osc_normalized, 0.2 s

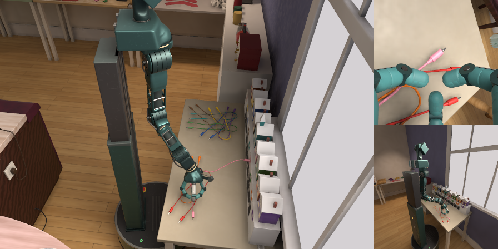R 221 -304 69, -5 -56 -83, -90 -34 28, 21, tips 0 -19 136, 16 9 137, -17 10 136. Base. Camera 105 -1119 1309, 7 74 -67, 100 -8 2

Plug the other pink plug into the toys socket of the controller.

[0.006, -0.001, -0.072, 0.000, 0.000, 0.000, 0.71, 0.000, 0.000, 0.000, 0.000, 0.000, 0.000, 0.000, 0.000, 0.000, 0.000, 0.000, 0.000]
